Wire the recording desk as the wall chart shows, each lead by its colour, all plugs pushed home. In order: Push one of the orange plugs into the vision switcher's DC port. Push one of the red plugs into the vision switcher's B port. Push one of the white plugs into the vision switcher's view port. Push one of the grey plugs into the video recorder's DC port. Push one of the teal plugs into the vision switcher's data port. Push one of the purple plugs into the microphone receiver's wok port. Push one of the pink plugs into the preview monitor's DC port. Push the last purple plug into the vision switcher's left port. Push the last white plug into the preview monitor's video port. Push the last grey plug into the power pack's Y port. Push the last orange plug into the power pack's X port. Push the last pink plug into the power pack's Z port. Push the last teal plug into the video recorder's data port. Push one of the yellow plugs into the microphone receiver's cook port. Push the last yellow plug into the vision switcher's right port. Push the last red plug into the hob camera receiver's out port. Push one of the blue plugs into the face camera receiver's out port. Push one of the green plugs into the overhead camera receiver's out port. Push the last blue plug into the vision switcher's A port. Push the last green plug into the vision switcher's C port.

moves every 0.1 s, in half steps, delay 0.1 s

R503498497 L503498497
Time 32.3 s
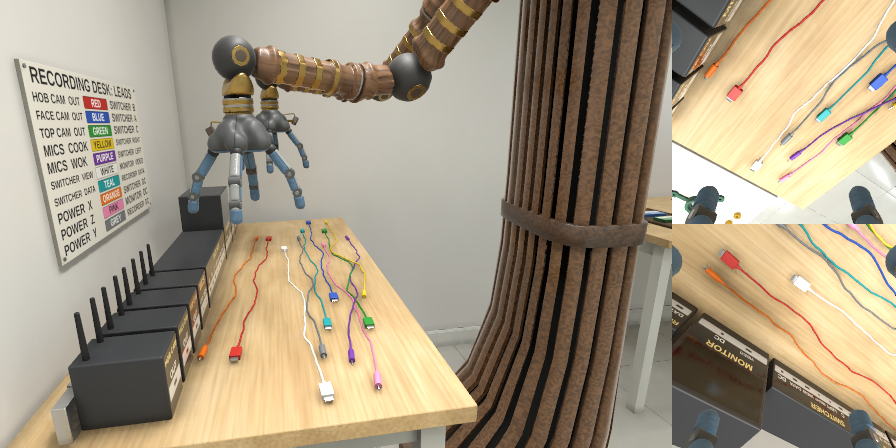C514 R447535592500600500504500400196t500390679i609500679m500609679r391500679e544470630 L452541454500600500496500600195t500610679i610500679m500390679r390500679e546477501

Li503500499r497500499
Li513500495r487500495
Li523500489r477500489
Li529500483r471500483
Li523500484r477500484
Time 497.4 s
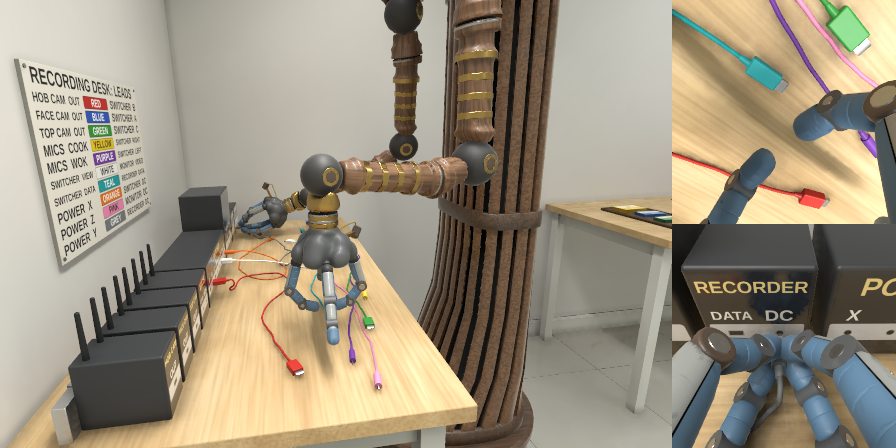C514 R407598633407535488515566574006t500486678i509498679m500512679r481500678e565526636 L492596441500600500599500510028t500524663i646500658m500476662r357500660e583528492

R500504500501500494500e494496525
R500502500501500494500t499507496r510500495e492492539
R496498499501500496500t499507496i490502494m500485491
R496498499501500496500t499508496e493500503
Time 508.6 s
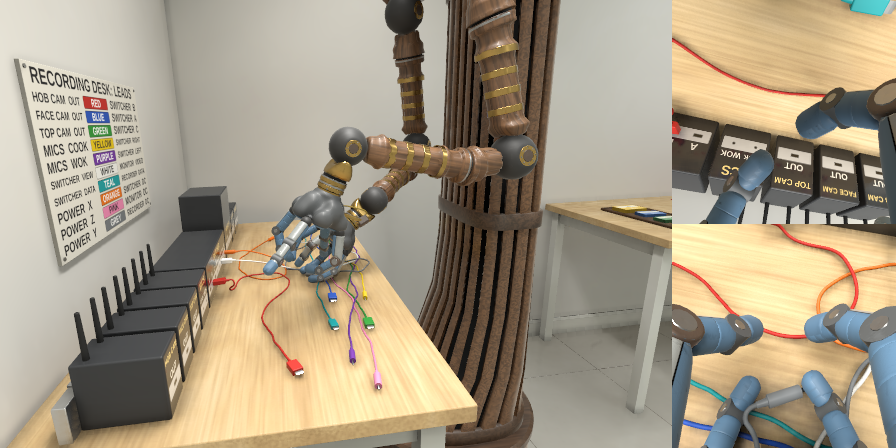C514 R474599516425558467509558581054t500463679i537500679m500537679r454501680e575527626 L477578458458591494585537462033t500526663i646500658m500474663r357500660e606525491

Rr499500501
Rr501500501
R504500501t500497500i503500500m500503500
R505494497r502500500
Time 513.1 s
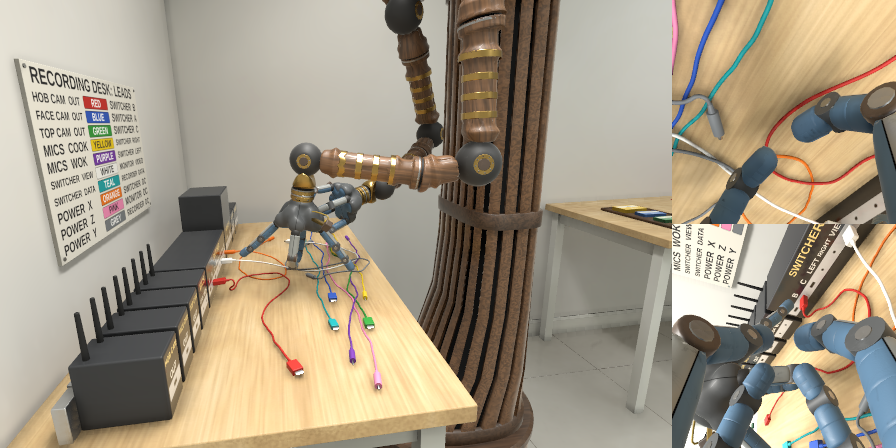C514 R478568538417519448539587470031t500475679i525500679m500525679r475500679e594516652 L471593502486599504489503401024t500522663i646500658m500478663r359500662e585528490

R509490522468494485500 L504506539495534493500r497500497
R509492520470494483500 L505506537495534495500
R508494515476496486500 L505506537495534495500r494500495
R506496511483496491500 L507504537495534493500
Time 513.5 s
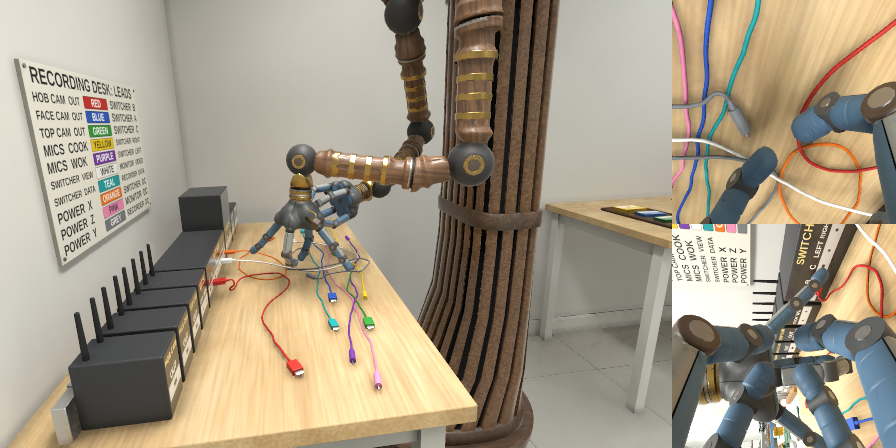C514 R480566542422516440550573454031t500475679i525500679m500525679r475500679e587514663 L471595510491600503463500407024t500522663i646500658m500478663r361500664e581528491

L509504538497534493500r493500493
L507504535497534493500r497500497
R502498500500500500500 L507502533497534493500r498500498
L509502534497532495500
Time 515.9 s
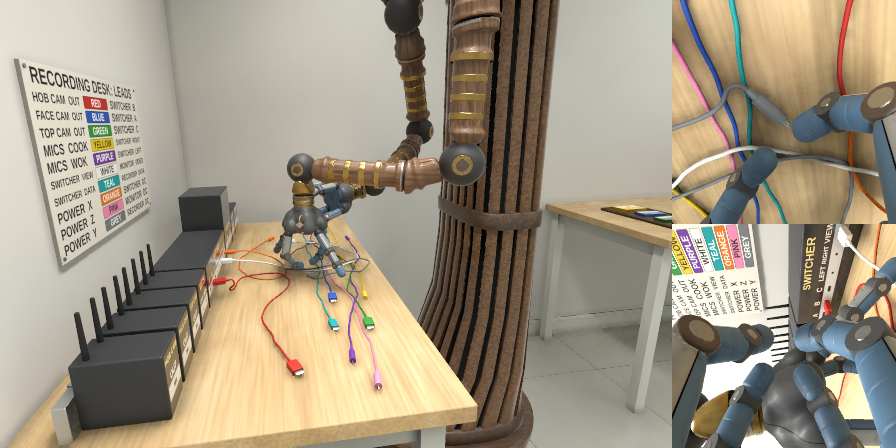C514 R471563550416514448548563439032t500475679i525500679m499527679r475500679e587513664 L477603521500600500427500432024t500522663i646500658m500478663r354500657e577528493

R440486562483532489500 L504524499
R446490565483532489500 L502518500500500500500
R450494567483532489500 L500512500t500495500m500505500
R453496568483532489500
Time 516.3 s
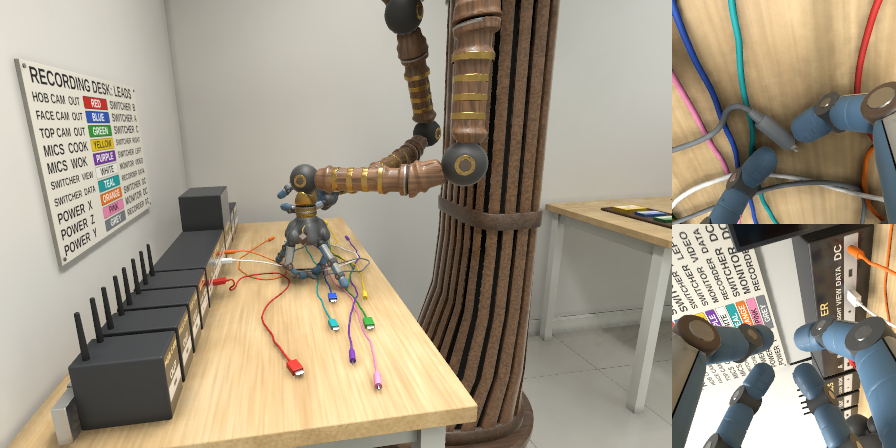C514 R456561566406517470535548419031t500475679i525500679m500525679r475500679e593516655 L478610520500600500427500431024t500522663i646500658m501478663r353500657e577528493

R457498568484532487500 Lt500495500
R464502567484532487500 Lt500495500m499506500
R468504568484532487500 Lt500495500
R472506567482532487500 Lt500495500m499502500
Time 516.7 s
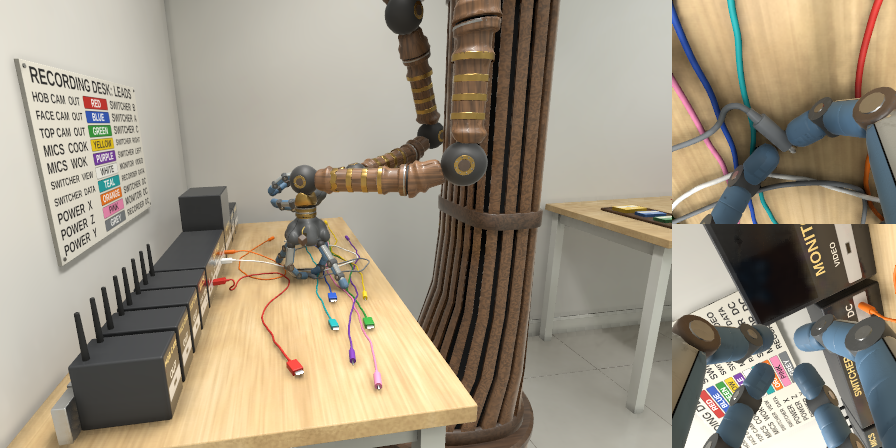C514 R447561580403522487520536409031t500475679i525500679m500525679r475500679e595517650 L478610521500600500427500431014t500516663i646500658m501482663r353500657e577528493

R478508567482530485500 Lt500499500m499501499
R482510566482530485500 L503504496t500498498i498500502m499505497r502500502
R485512562482530485500 L503500496t500496496i492500506m499508495r507500506
R489514561482530485500 L503492496t500496497
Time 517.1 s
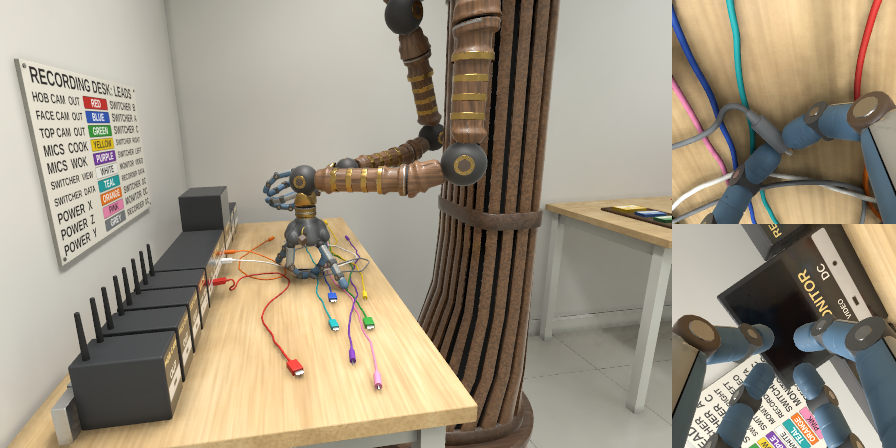C514 R441564598406533507499519402031t500475679i525500679m500525679r475500679e594519644 L478610520500600500427500431009t500512663i645500658m500483663r354500658e578528493

R493516558480528483500 L502486498i492500506r508500506
R498518554480526483500 L502482498i492500506r508500506
R501518551480526483500 L502476500i492500505r508500506
R505518549478526483500 L502470500i492500505r508500505
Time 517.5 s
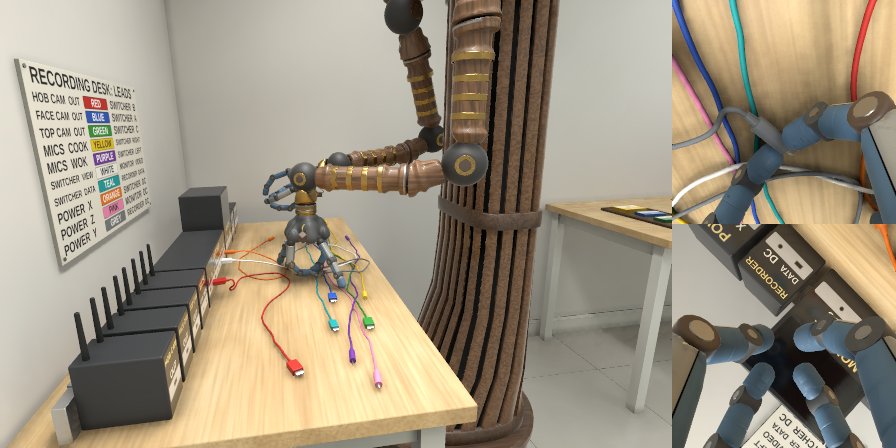C514 R440569611414546520480506402031t500475679i525500679m500525679r475500679e593520640 L478607520500600500427499431008t500512662i635500666m500485662r364500665e578528493

R508518544478524483500 L500466500i492500505r508500505
R510520540478524483500 L500466498i492500505r508500505
R513520532477524480500 L502474498i492500504r508500505
R514518526475522480500 L502488500i492500504r509500505
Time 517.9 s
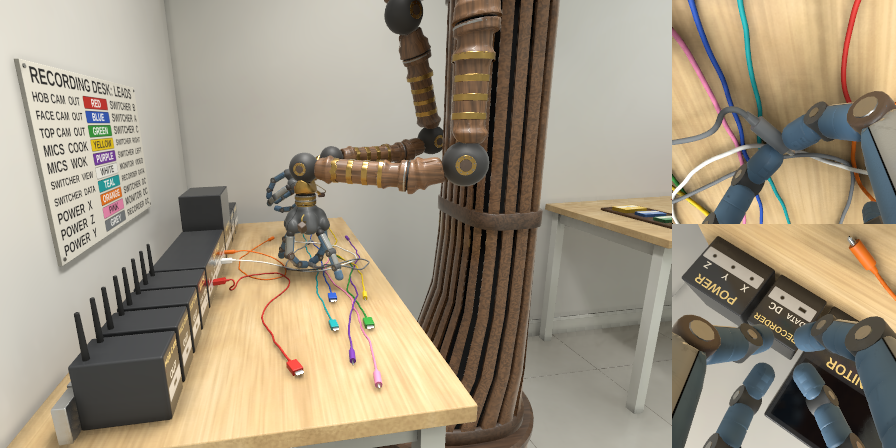C514 R441573620423559525465494407031t500475679i525500679m500525679r475500679e592521638 L478601520499600499427499431008t500512662i626500671m500485662r372500671e578528493

R517516523474520482500 L502496500i493500504r507500504
R518514517474518482500
R518512513472518482500 Li496500502r504500501
R519510507470516481500
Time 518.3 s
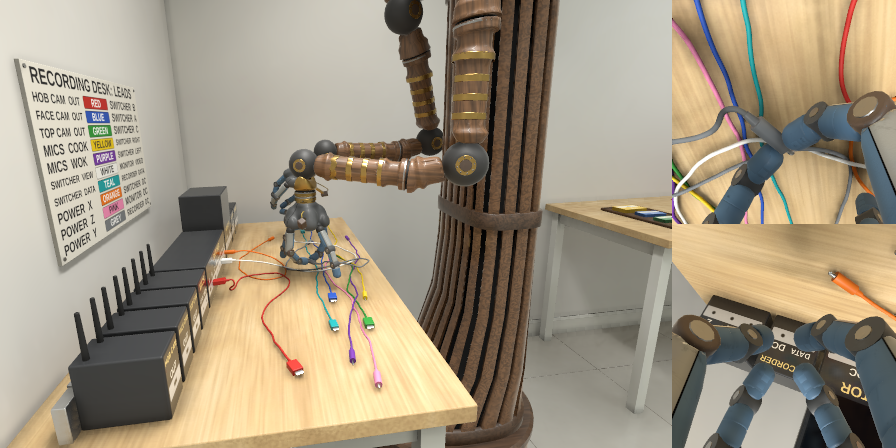C514 R445578625438575522448481417031t500475679i525500679m500525679r475500679e590522635 L478599520500600499427499431008t500512662i617500676m500485662r381500676e578528493

R520506501470514481500
R519500497470514483500
R518496490470512483500
R518492487468510483500
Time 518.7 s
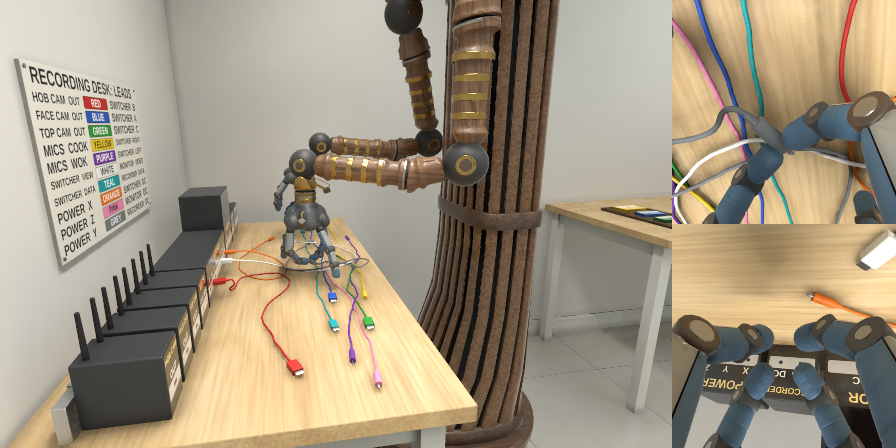C514 R449580625449585512437472427031t500475679i525500679m500525679r475500679e588523633 L478599520500600499427499431008t500512662i615500677m500485662r384500676e578528493

R516490486470506487500
R512490490477504491500
R507492491487502494500
hold
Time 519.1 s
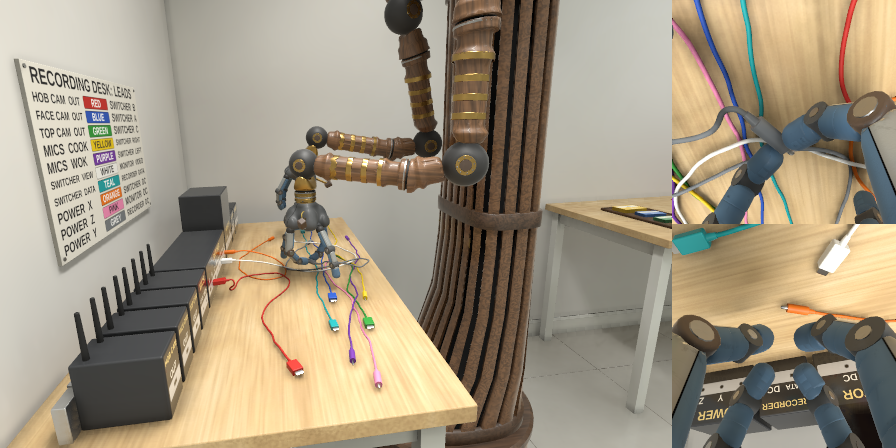C514 R453578621457590496430464438031t500475679i525500679m500525679r475500679e586524631 L478599520500600499427499431008t500512662i615500677m500485662r384500676e578528493

R502498498
hold
hold
R499504504508498503500e501498510 L492494489503492496500t500495496i501500500m500509494
R497508510519496507500 L479490477507482493500t500494496m500510494
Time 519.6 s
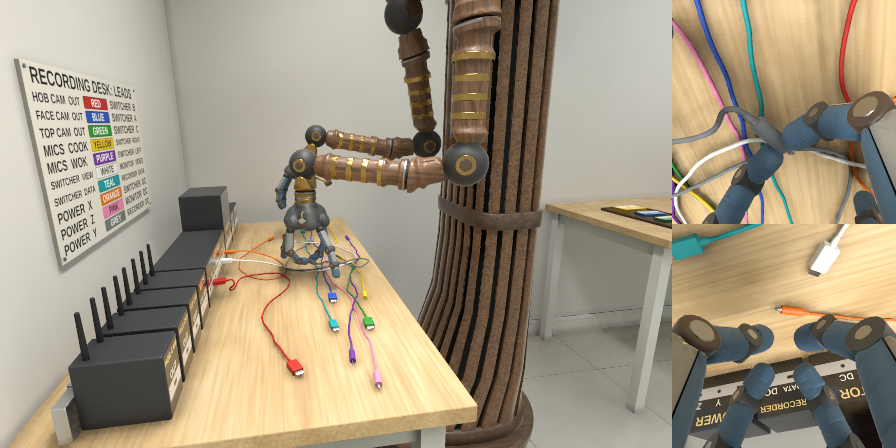C514 R453578621458591494430464439031t500475679i525500679m500525679r475500679e586524631 L478599520500600500428500431008t500512662i615500677m500485662r384500676e577528493

R492510511527494510500 L469484465511476492500
R490508511530492513500 L466482458514472490500r500500501
R489504508532490515500 L468480457518470489500i499500500
R489498504534488517500 L469480461520470489500
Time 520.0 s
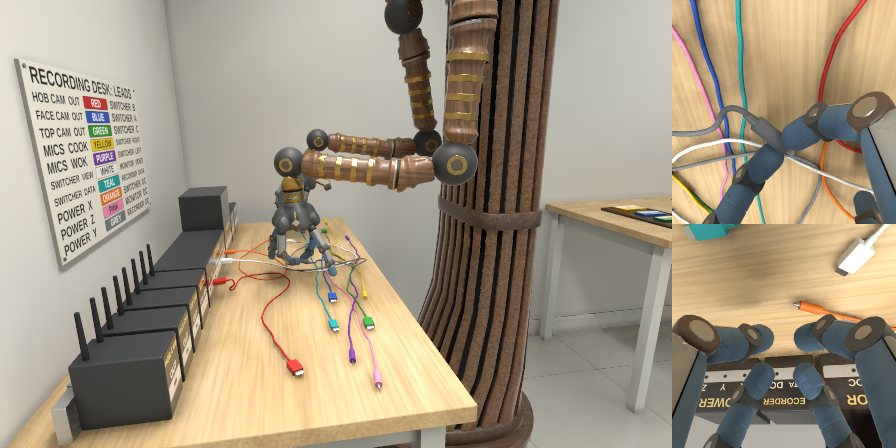C514 R451580624453588508435471430031t500475679i525500679m500525679r475500679e587523633 L472596514506600507440509420007t500512662i616500677m500485662r384500676e571528495

R488494500532486517500 L475480466522472489500
R489490494530486517500 L481482475524474489500
R488486488530484519500 L486484484526478490500
R488482484529482521500 L489486490528480490500
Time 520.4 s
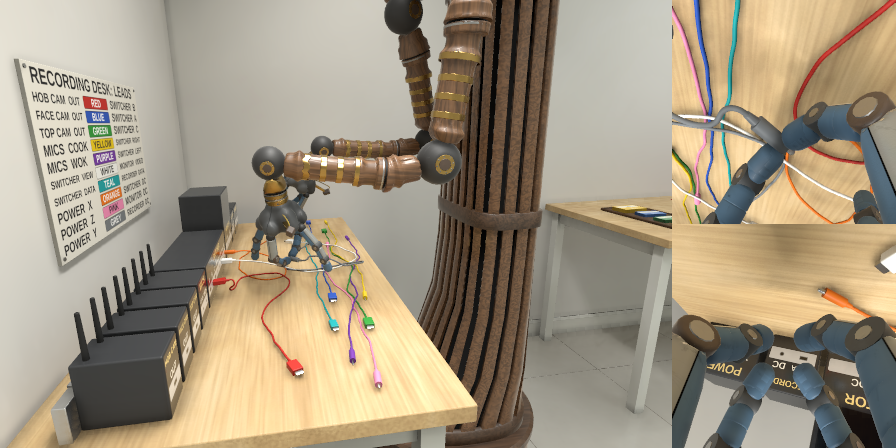C514 R447579625441578522445482418031t500475679i525500679m500525679r475500679e589522635 L466592507510596526460528413007t500512662i615500677m500485663r384500677e562527496

R489480478527480520500 L492486499530480490500
R490480472526480518500 L497486508531482493500
R491480468524478518500 L498486516533484495500
R491478464523476520500 L501486520535486495500
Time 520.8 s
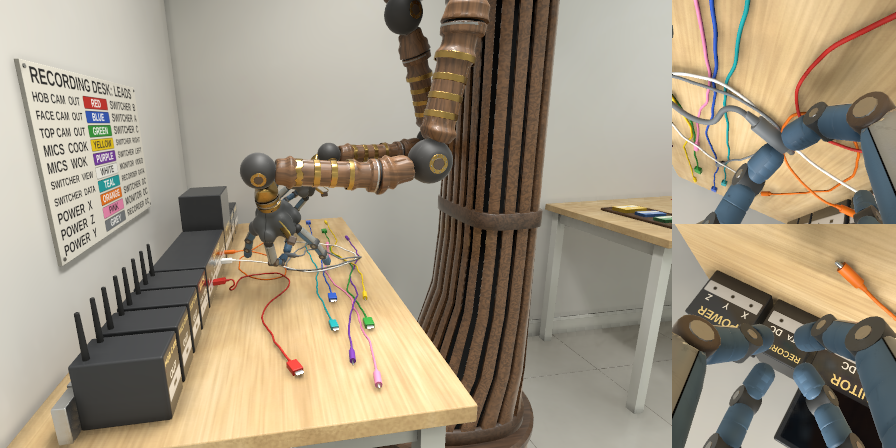C514 R443575620428564527460494409031t500475679i525500679m500525679r475500679e592521638 L464589508512587548476549416007t500512662i615500677m500485663r384500677e558526496

R494476459523476520500 L502486525535486495500
R499476453522476517500 L502484525535486495500
R501478450520474517500 L504482527535488495500
R504480446520472517500 L506480529535488495500
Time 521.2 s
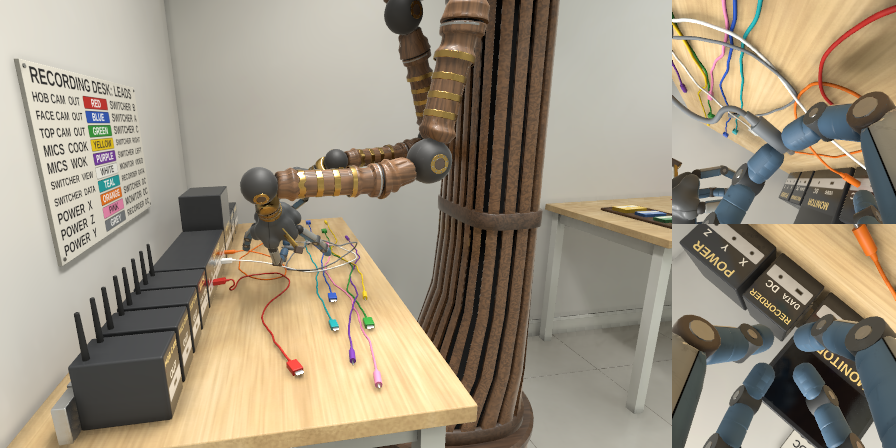C514 R441569611416549523477506403031t500475679i525500679m500525679r475500679e593520641 L463585514508571570486570430007t500512662i615500677m500485663r384500677e557526495

R509480443520472517500 L506480529535486495500
R511480439520472517500 L506478529535486495500
R515484438518472517500e501492522 L504478527537488497500
R520486436518470517500 L504478525537488497500
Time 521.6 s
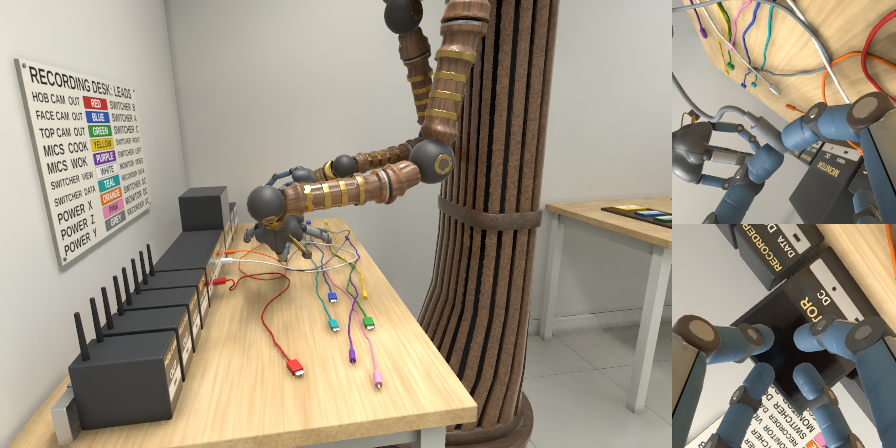C514 R442564598407535511496520402031t500475679i525500679m500525679r475500679e595519644 L464580521503551586495586450007t500512662i615500677m500485663r384500677e559527494

R524488435518470515500 L505476523535486495500
R528488433516470515500 L505476523535486495500
R532490432516468515500 L505476523535486495500
R536494433518468513500 L505478523535488493500
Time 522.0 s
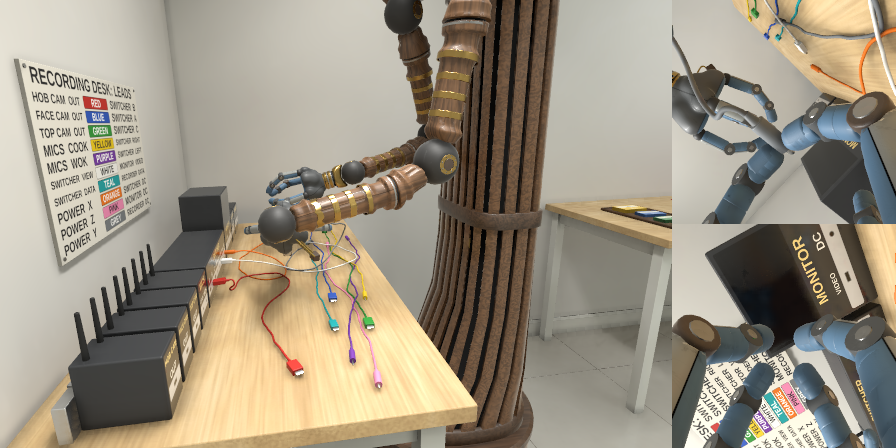C514 R447561583403525494515533407031t500475679i525500679m500525679r475500679e595517649 L464574527495526596502596474007t500512662i615500677m500485663r384500677e561527493

R543498432516468513500 L504482525536488491500m500510493
R547500432516468513500 L502484527534488491500
R550504433516468513500 L504490525527492492500
R554506435516468513500 L503494519519494493500
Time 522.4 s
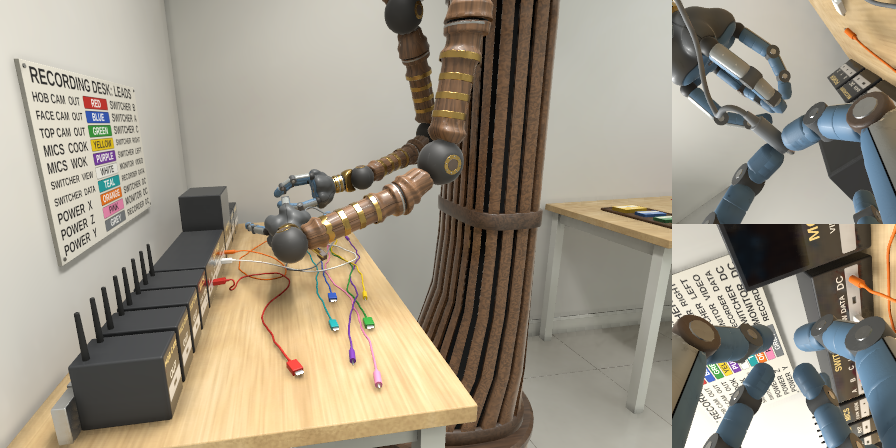C514 R455561567405518474532547418031t500475679i525500679m500525679r475500679e594515654 L464570532487501599509600500007t500512662i615500677m500485663r384500677e564527493

R558508438515466510500
R559510440515466510500
R565514443517466511500 L504500501500500500500
R567516447517468511500
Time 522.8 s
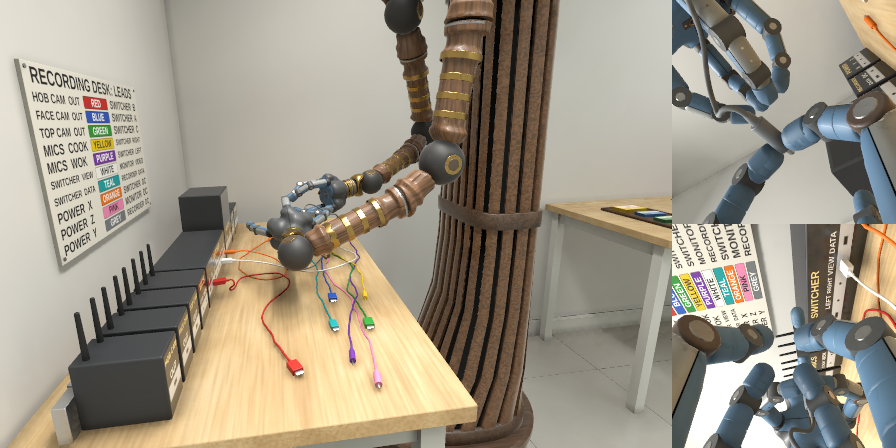C514 R468563553413515453546560434031t500475679i525500679m500525679r475500679e590514661 L464569535485493599513599509007t500512662i615500677m500485663r384500677e564527493

R555512460513474508500
R538508473509482505500
R520504487
R509502495
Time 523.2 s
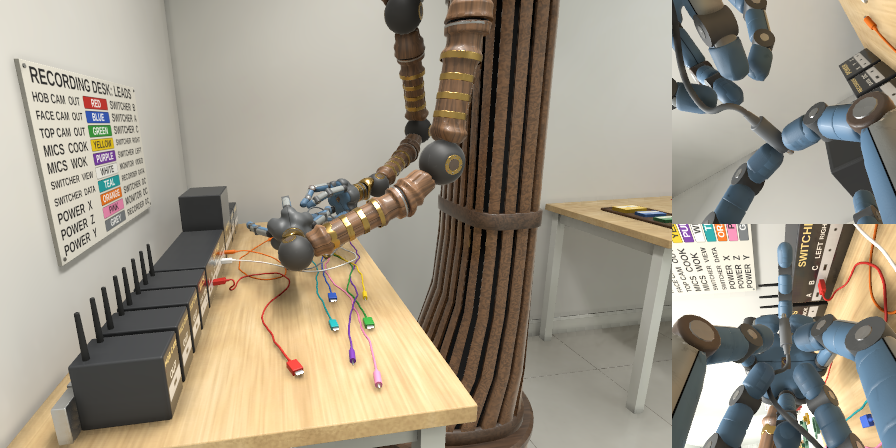C514 R480566543422515439553569451031t500475679i525500679m500525679r475499679e585512667 L464569535485493599513599509007t500512662i616500677m500485663r384500677e564527493

hold
Rr500501499 L500498500
Rr500502499
hold
